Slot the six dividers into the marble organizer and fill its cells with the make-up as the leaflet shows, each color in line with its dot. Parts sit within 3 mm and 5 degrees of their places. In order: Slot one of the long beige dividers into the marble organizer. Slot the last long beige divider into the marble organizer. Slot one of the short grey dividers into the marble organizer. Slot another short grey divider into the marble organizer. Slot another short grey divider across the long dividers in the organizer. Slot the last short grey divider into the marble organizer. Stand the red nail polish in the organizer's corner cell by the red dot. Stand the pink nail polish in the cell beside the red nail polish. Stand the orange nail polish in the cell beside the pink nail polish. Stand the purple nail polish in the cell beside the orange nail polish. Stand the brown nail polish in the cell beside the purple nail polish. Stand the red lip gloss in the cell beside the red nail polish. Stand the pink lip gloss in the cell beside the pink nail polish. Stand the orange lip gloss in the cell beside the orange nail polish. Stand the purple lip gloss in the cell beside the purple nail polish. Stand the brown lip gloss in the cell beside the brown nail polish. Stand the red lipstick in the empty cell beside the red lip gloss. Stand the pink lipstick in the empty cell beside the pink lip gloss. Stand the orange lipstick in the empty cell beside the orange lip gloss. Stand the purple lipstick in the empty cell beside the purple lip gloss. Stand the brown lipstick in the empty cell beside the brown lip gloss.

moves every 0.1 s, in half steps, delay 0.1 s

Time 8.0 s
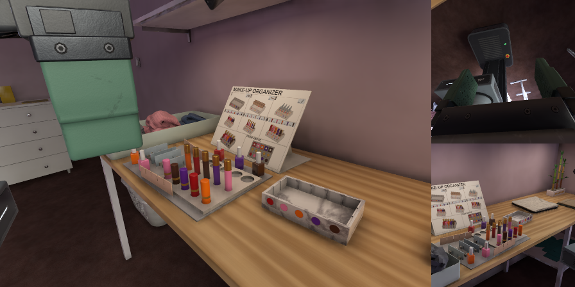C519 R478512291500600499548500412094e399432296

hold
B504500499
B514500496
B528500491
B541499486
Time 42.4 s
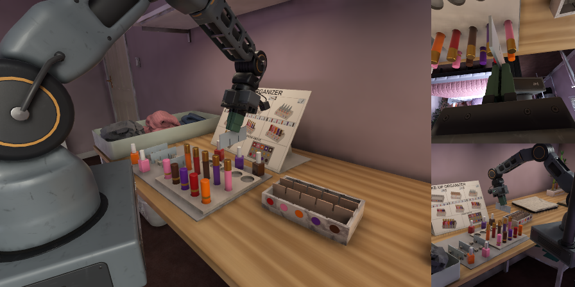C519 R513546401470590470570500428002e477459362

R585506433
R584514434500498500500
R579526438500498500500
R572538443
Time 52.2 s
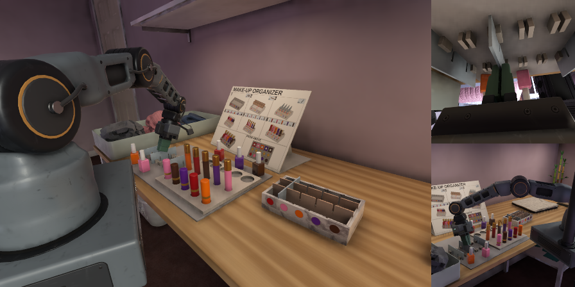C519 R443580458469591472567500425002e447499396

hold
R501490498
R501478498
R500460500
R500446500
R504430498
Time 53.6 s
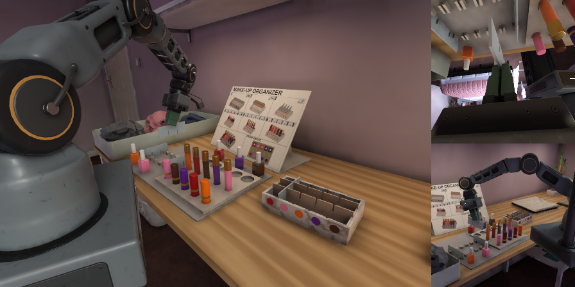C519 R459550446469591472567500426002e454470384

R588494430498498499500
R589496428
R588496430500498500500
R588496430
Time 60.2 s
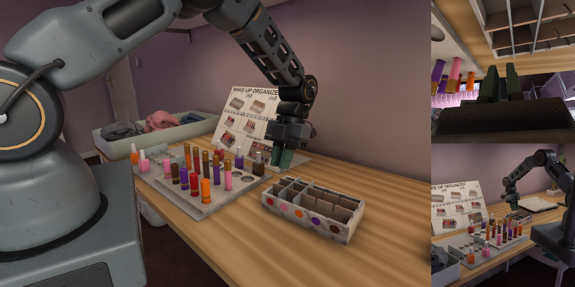C519 R536564379475594475570500429014e491466355

R409488558506502492500
R409490558508502493500
R409492558508500493500
R409492558508500493500
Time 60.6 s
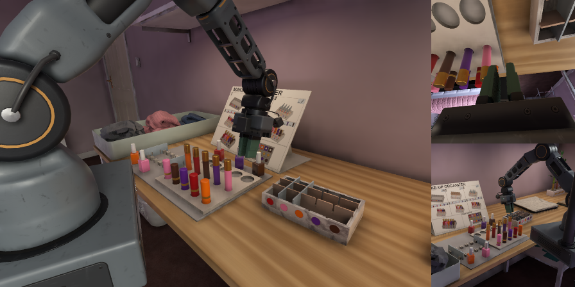C519 R517561392481596480569499428014e479457358

R409492558508502493500
R409492558508502493500
R409492558508502493500
R408492559508502493500
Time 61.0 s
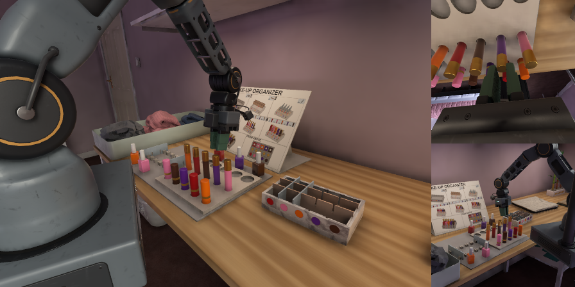C519 R500559403486598485569499427014e467452361

R409494558508502493500
R411496559508502493500
R411502559508500493500
R411510559508500493500
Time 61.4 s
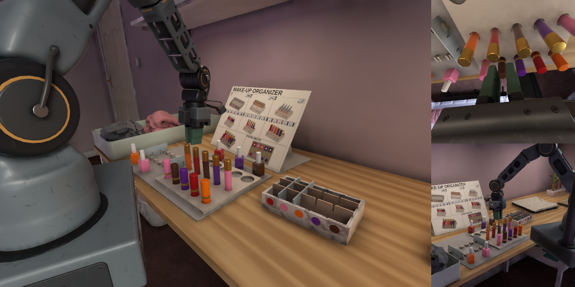C519 R479558417492599491567499426014e457449365

R415524555508502493500
R423536551508502493500
R440548539508502493500
R459554529507500495500
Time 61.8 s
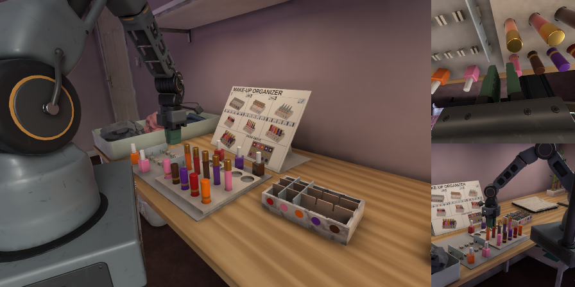C519 R460562429497600497567499426014e448452371

R476552517505500497500
R489546507
R497532503
R500516500
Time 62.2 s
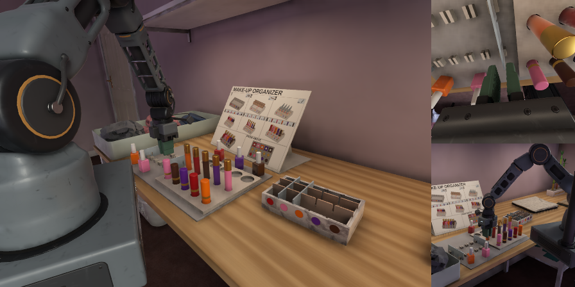C519 R454573433500600500567500426014e445458378

R500506500
hold
hold
hold
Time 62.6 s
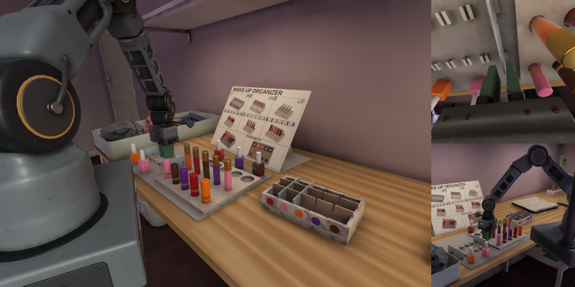C519 R454575433500600500567500426014e445460379

hold
R500506500
R500516500
R500522500
R500524500
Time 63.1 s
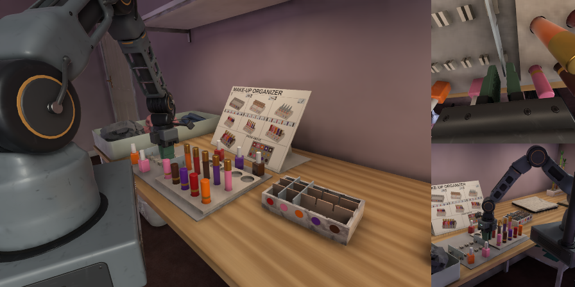C519 R454578433500600500567500426014e445461380

R500518500
R501514498
hold
hold
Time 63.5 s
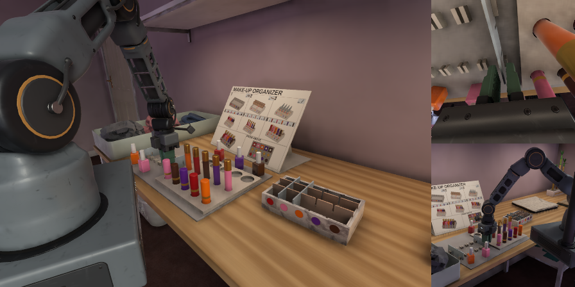C519 R454581433500600500567500426014e446463381

hold
R500500500500500500486
hold
hold
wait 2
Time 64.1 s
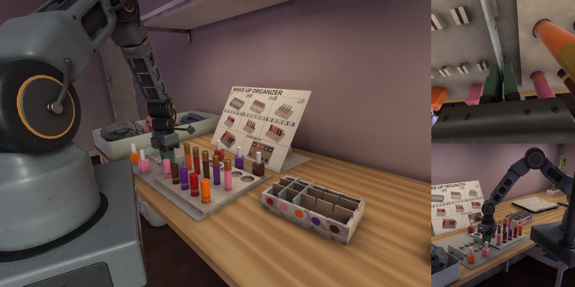C519 R454581433500600500567500426003e446463382

hold
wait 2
R500490500
R500478500
R500460500
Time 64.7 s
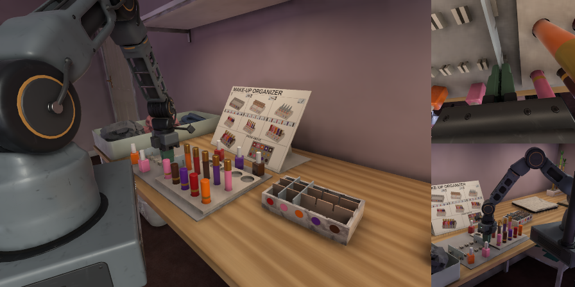C519 R454581433500600500567500426002e446463381

R500446500
R500426500
R501414498
R508414493
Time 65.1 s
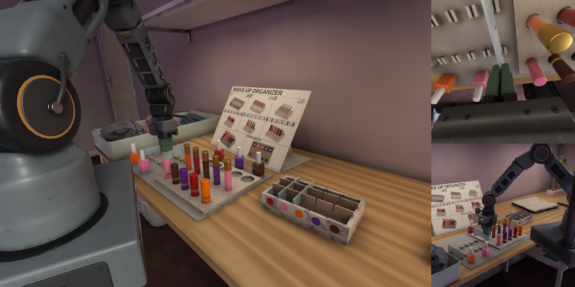C519 R454569433500600500567500426002e445456376

R517422485
R535434472
R554446459498498499500
R571462447
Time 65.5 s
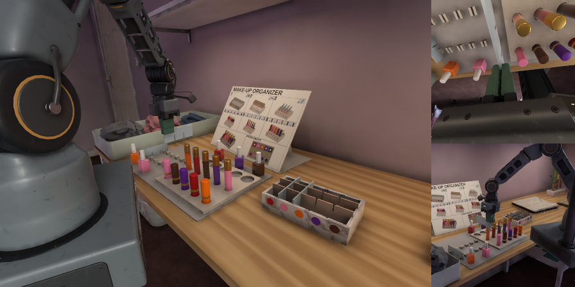C519 R460551428500600500567500426002e445447366

R582476437500498500500
R588488432500498500500
R589496431
R589504431498498499500
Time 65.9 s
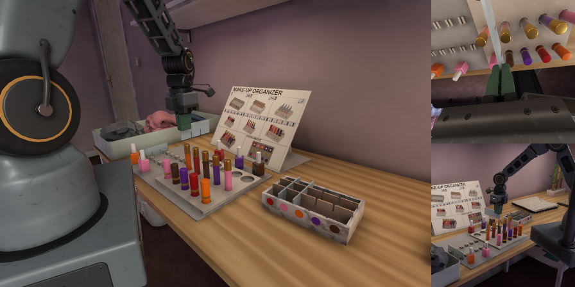C519 R477546415500600500568500427002e450442356

R589506431
R589508431
R588508432498498499500
R588510432
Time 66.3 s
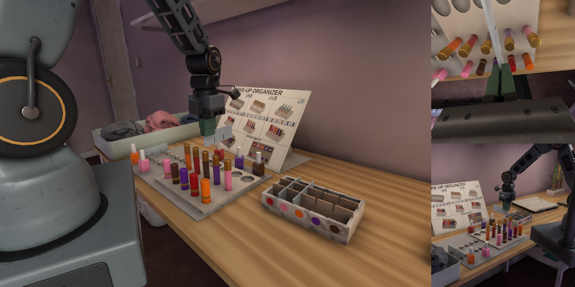C519 R496548400500600500569500427002e457441350

R591510432
R591508432500498500500
R591508432
R591508432500498497500
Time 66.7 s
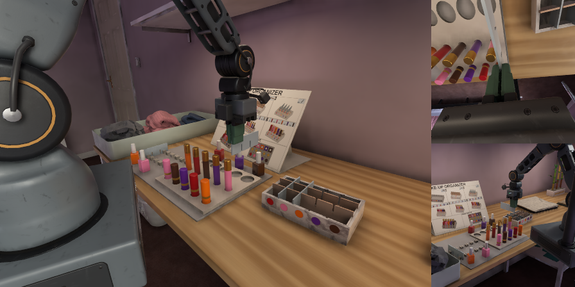C519 R514549386499600500570501428002e465442345

R589510431
R588512432498498499500
R588518432
R588526435500498500500
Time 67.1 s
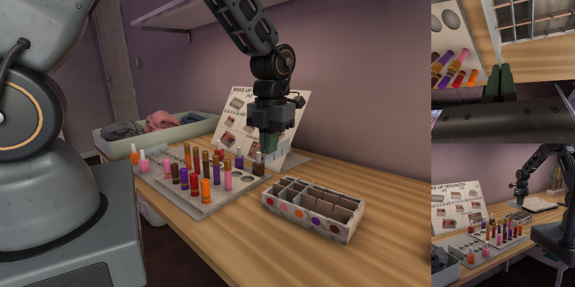C519 R533551371499600499571500429002e475445341

R583532439
R570538449
R553544460500498497500
R533544475
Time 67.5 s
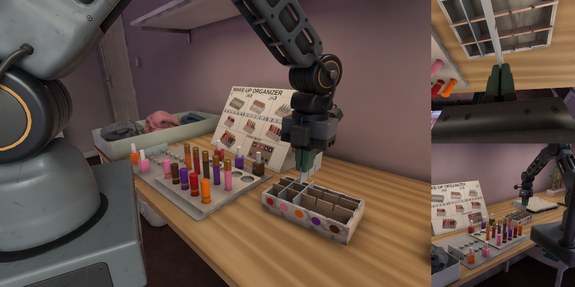C519 R547557360499600500571501430002e486452338

R518540487
R508528496
R503518500
hold
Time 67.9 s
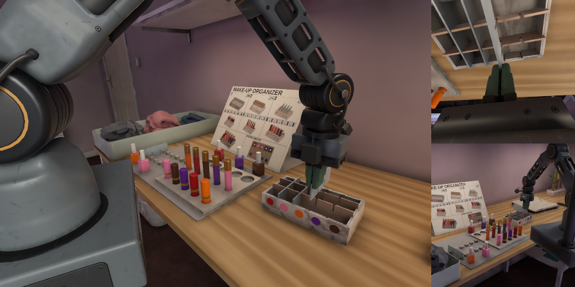C519 R552566356500600500572500430002e492458337

hold
R500500500
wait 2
R500512500
R499522502500502500500
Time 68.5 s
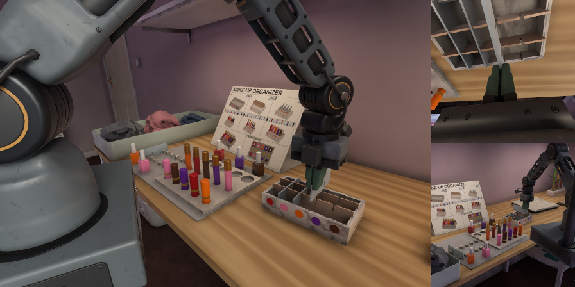C519 R552566356500600500572500430002e492458337

R499526502
R500522500500502500500
R500516500
R500510500
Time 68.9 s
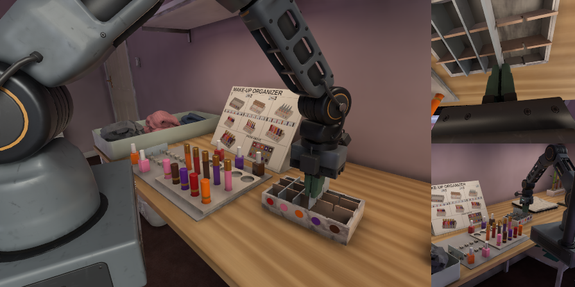C519 R552572356500600500571500429002e494461338

R500504500
R500504500
hold
R500502500
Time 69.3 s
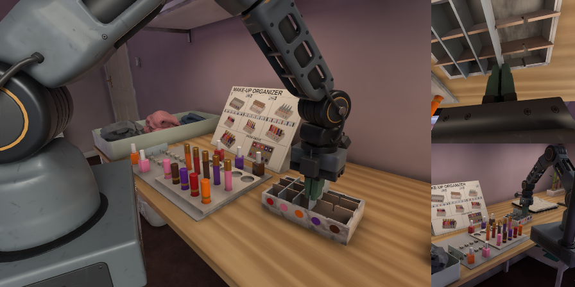C519 R552573356500600500571500429002e495462338

hold
hold
R500510500
R500520500
R500526500
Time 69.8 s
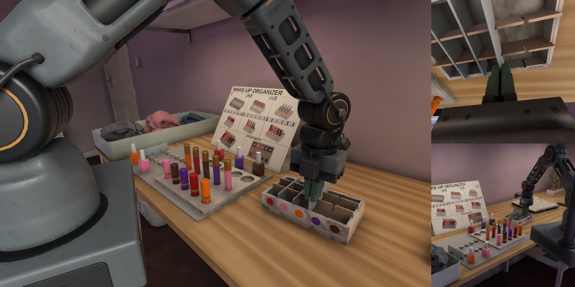C519 R552574356500600500571500429002e495462339

R500526500
R500522500
R500514500
R500506500
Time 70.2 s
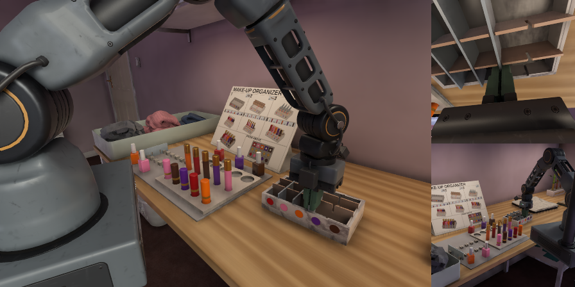C519 R552579356500600500571500429002e498465339

hold
hold
R500502500500500500512
hold
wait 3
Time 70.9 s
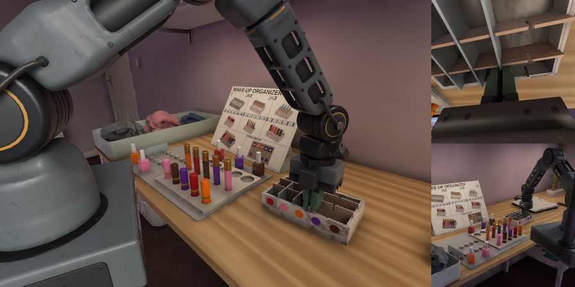C519 R552580356500600500571500429009e498466339

hold
hold
hold
R500490500
R498480499
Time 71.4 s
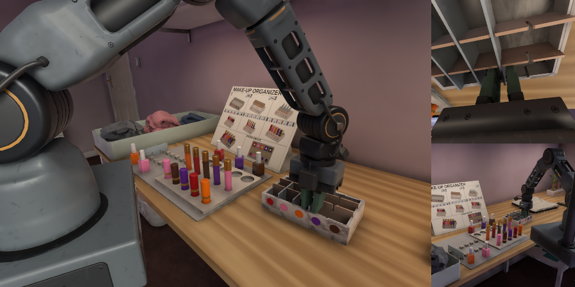C519 R552580356500600500571500429014e498466339

R496462502
R491448508
R475440521
R460442534
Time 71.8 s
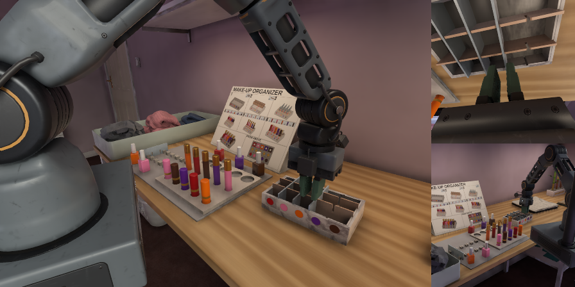C519 R550571358500600500571500429014e494461339

R441450550
R426462563499502502500
R418476570
R417486571
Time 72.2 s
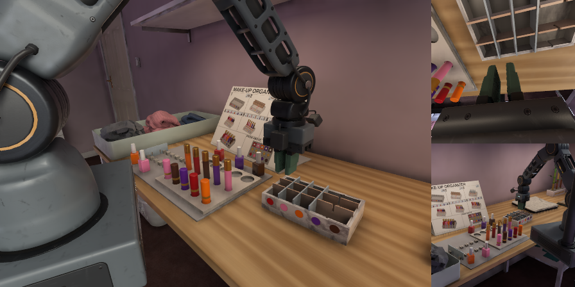C519 R537561369500600499570499429014e484452342

R415494573
R414498572502502501500
R415502573
R415502573
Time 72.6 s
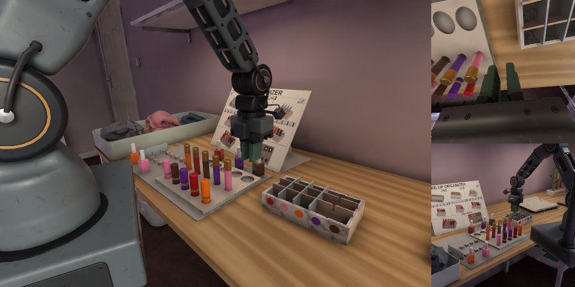C519 R519560385500600499570499428014e474448348

R414502575
R414502575
R414504575
R415504573500502500500
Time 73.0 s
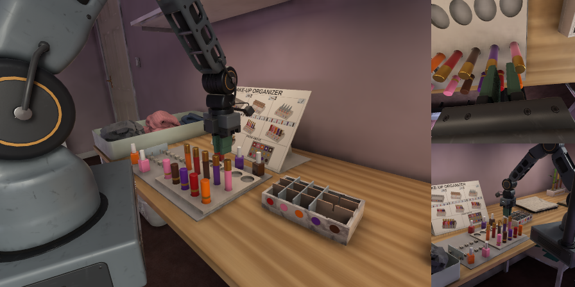C519 R501560400500600499569499428014e466447355

R415502573
R414502575
R414502575
R414502575502502501500
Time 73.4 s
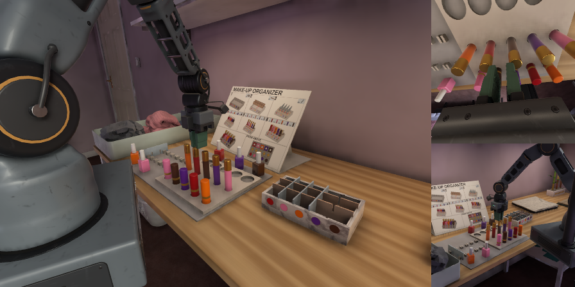C519 R483560416501600499569499427014e458448362

R414502575
R415504573
R415504573
R414502575
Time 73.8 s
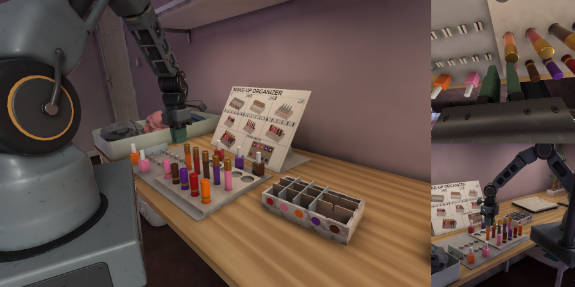C519 R465561431501600499568499427014e450452370

R414502575502502501500
R415504573
R415508573
R415512573
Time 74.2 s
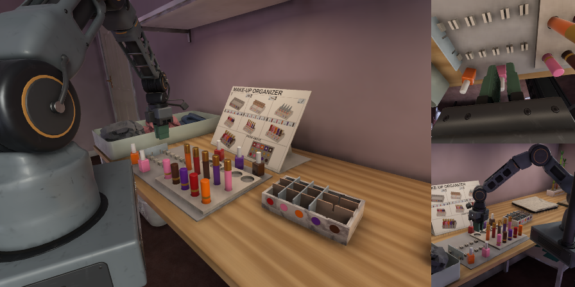C519 R449561445501600500567499426014e442459378

R419518571
R423526566500502500500
R438534555
R453542542
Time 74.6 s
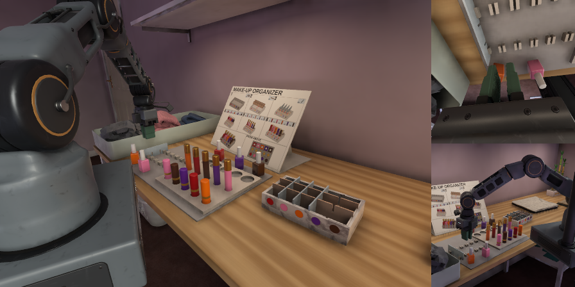C519 R430566462501600499567499425014e433471387

R473542524
R487538513502500501500
R496526505
R502516501
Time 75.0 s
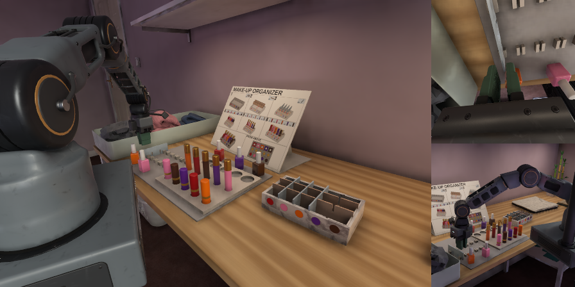C519 R424574466501600500567499425014e430482392

hold
hold
R500500500
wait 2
R501508498
